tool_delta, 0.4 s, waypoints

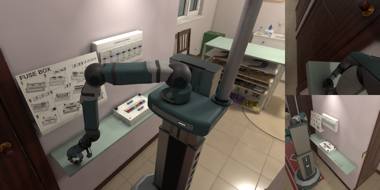R -360 913 655, -2 100 0, -100 -2 -4, 10, tips 15 29 124, 15 63 125, 7 43 65. Base. Camera 936, 1 56 83, 100 -3 0

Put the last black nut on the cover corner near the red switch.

R450454472500500512490t503516496i502485495m500501498
